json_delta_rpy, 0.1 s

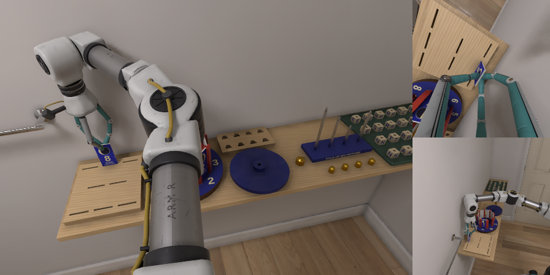R 760 -72 104, 10 -1 -99, 99 -9 10, 4, tips 0 -11 200, 5 4 200, -6 4 200. Base. Camera 101 -262 592, 75 -17 -64, -27 -96 -7

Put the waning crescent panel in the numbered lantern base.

{"arm": {"position": {"x": 0.5, "y": 0.4, "z": 1.0}, "grip": 0.00, "thumb": {"thumb_x": 0.0, "thumb_y": 7.0, "thumb_z": -3.0}, "index": {"index_x": -10.1, "index_y": -5.7, "index_z": -4.8}, "middle": {"middle_x": 9.4, "middle_y": -5.4, "middle_z": -4.9}}}
